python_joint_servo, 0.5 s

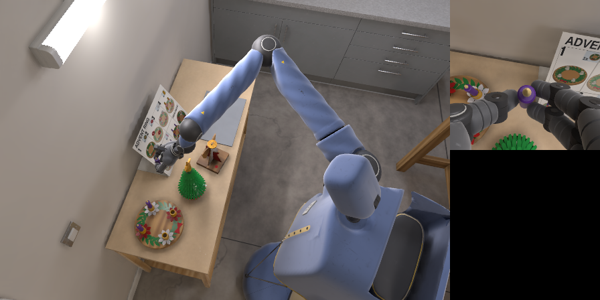R joints 109 25 -108 113 -61 -21 -120, 826 31 320, 55 19 -82, 40 -91 6, 10, tips 0 -18 176, 15 16 178, -15 13 178. Torso joints 820. Base. Camera 244 424 1576, 25 -42 -87, -85 -52 1
arm.servo_j([1.898, 0.440, -1.885, 1.966, -1.060, -0.366, -2.088])
arm.gripper.move(0.010)
arm.move_thumb(0.000, -0.018, 0.176)
arm.move_index(0.015, 0.016, 0.178)
arm.move_middle(-0.015, 0.013, 0.178)
torso.move(0.820)
base.move(0.000, 0.000, 0.000)

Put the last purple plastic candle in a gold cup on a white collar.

arm.servo_j([1.838, 0.261, -1.863, 1.977, -1.026, -0.421, -2.065])
arm.gripper.move(0.000)
arm.move_thumb(0.000, -0.013, 0.174)
arm.move_index(0.015, 0.011, 0.176)
arm.move_middle(-0.015, 0.010, 0.176)
torso.move(0.819)
